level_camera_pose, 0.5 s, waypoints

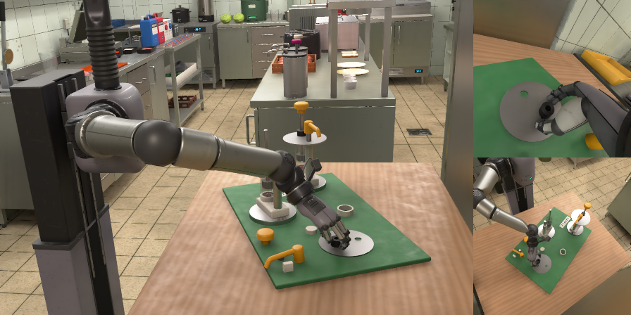R 189 555 994, 33 93 18, 48 0 -88, 41, tips 12 12 105, 20 66 106, 5 67 105, -8 34 55. Base. Camera 583, -2 34 94, 100 5 0
R547639498533593518548500412041t500500500i500500500m500500500r500500500 B500500500

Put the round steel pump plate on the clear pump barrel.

R546635498529593522560500420041i500501500m500500501r500501499
